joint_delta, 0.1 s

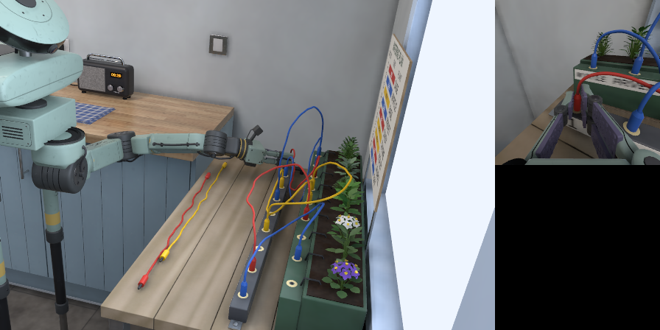R joints -92 80 77 114 -26 -50 122, 812 357 61, 91 36 -20, 37 -93 0, 11. Torso joints 573. Base. Camera 849 -1045 628, -11 91 -40, 98 16 10

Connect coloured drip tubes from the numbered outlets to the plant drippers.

R500500500501501499499510 B500500500
